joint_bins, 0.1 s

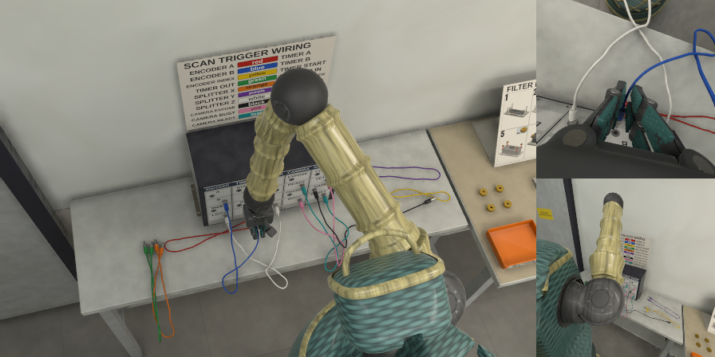R joints 128 -1 6 124 -60 -6 91, 575 -170 67, 2 -1 -100, 44 90 0, 11. Torso joints 786. Base. Camera 11 340 1729, 36 -34 -87, -65 -76 3

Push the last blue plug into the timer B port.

127 132 130 127 111 125 143 1 129 128 128 128
